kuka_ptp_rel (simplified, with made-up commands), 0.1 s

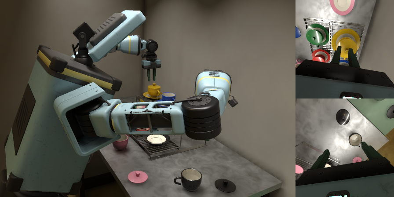R joints 131 55 -98 103 101 -95 -89, 490 -301 231, 0 -1 -100, -68 -74 1, 100. L joints 142 37 -123 60 115 -85 -82, 627 375 266, 7 2 -100, 99 -14 6, 23. Torso joints 434. Base. Camera -167 -974 666, 47 82 -32, 87 -49 3

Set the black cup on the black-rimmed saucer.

R: PTP_REL {A1 -1.07, A2 1.74, A3 -1.31, A4 2.81, A5 -1.36, A6 2.13, A7 5.12}
L: PTP_REL {A1 0.68, A2 4.62, A3 1.51, A4 6.41, A5 -5.09, A6 1.92, A7 5.08}
